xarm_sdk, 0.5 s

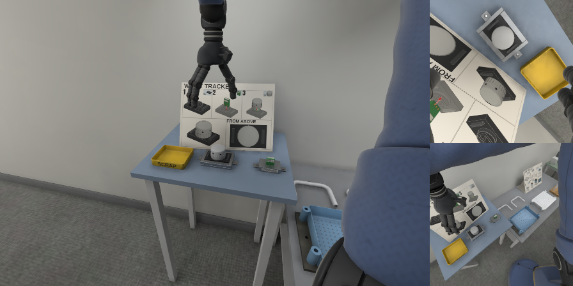R 659 -451 1138, 0 0 -100, 7 100 0, 150, tips 0 -87 177, 15 85 179, -15 85 179. Head -37 30. Camera 127 -60 1329, 69 -52 -50, -60 -80 0
arm.set_servo_cartesian([659.1, -451.4, 1137.6, 180.0, -0.2, 175.8])
arm.set_gripper_position(837)
arm.move_thumb(0.0, -87.2, 177.2)
arm.move_index(15.2, 85.3, 178.7)
arm.move_middle(-15.2, 85.3, 178.7)
head.move(-36.7, 29.6)

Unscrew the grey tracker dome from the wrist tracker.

arm.set_servo_cartesian([638.5, -448.1, 1088.8, 180.1, 0.2, 136.1])
arm.set_gripper_position(632)
arm.move_thumb(0.0, -71.0, 176.9)
arm.move_index(15.2, 62.7, 178.3)
arm.move_middle(-15.2, 62.7, 178.3)
